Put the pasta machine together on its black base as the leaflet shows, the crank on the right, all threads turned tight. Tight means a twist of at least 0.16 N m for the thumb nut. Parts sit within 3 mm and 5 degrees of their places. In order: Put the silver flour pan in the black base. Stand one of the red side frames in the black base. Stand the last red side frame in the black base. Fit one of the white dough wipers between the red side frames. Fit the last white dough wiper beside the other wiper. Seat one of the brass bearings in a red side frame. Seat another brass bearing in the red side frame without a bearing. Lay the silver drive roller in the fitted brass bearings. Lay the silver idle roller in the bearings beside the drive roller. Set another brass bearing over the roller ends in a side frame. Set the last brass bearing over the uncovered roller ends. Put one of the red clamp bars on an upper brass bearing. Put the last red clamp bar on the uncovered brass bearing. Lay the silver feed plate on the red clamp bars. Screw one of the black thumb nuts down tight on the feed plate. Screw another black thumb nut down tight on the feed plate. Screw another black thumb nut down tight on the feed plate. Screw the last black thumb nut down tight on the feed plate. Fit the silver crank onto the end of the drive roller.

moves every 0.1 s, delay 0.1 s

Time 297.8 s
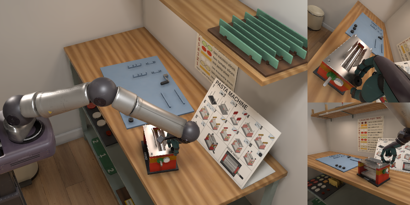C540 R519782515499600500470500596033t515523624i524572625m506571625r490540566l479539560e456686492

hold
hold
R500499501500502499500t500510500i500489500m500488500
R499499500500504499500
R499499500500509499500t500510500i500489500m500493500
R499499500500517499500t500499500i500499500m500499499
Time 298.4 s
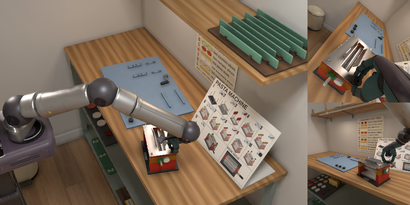C540 R520782515499600500473500596020t515529625i524563626m506563626r490540566l479539560e456685491

R499499500500534499500t501506498i499497499m500496498r500500499l500500499
R499500501500551499500t502513496i498495498m499493497r500500497l501500497
R498499501501563500500t503517495i498492497m499491497e476455499
R498499501501568500500r500500497l501501497
R499499501500569500500t503518494i499492497r500500497
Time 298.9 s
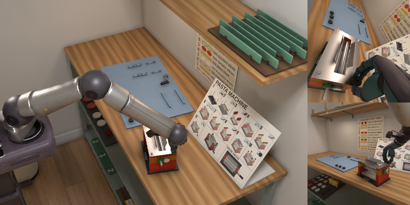C540 R520783516500600501531499595017t514529624i523562625m506561625r490540563l479539557e448670490

R499499502500569500500t503518495l500500498
R499498502500569500500r500500497l500500498
R498499502500569500500l500500498
R498499502500569500500i499493498r500501497l500501498
R498499502500569500500e503502510
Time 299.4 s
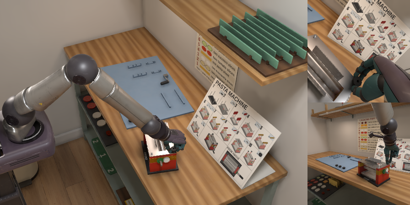C540 R520783515500600501597500526017t514529624i523561625m506560625r490540559l479540554e442661489

R499498502500569500500
R500498503500569500500r500501499l500501498
R500498503500569500500
R500499503500569500500
R501499503500569500500r500501499
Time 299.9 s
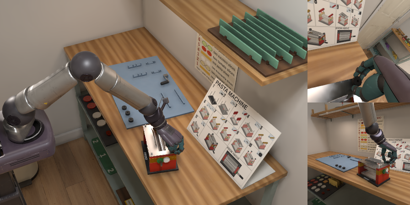C540 R520783515501600501581500441017t514529624i524562625m506561625r490541557l478541551e445664499

R501499503500569501500
R501499502500569501500
R501499502500569500500
R502499502500569500500
R502499501500569500500
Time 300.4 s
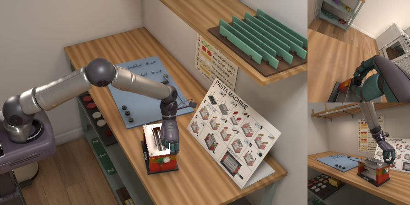C540 R520783516501600500486500401017t514530624i524563625m506562625r490542556l478541551e456684510

R502499501501569500500
R501499500501565500500
R501499500501547499500t503516495i498490497m500491496r499501499
hold
R501498500500509499500
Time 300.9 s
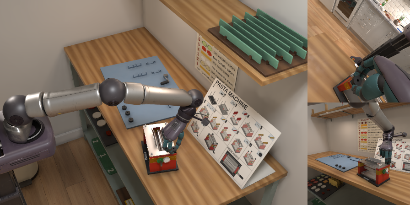C540 R520783516500600500415500447017t515531624i524563626m506562626r490543556l478541551e462704510

hold
hold
hold
R501499500500499499500t501508498i499495499m500495499
R501499500500497499500t501500500i500499500m500499500
R500499500500491500500t500498500i500502500m500502500
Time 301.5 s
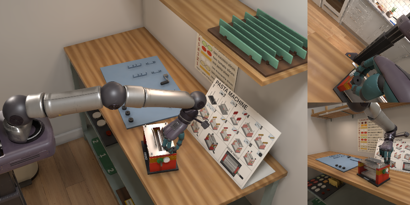C540 R520783516500600500413500450018t515530624i523564626m506563626r489543556l478541551e462705510

R500499500501482500500t500496500i500504500m500504500
R500500500501465500500t500492500i500507499m500509499r500499502l500499501
R500500500501449499500t500494500i500507499m500509499r501497503l501498505
R499500500500438499500i500503499m500505499r500498506l501499504e486446503
R498499500500433500500m500501500r500499504
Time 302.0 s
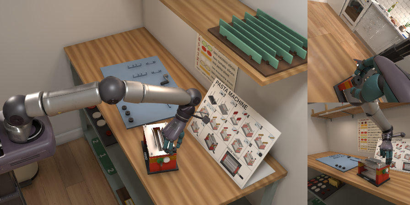C540 R520783516500600501441501419035t515523624i524572625m506572625r490541558l478540554e459692510

R498499500500432500500i500499500m500499500l500500504
R498499500500432500500r500500502
R497499501500432500500r500500502l501499504
R497499501500432500500r500500502l501500502
R497499501500432500500r500500502
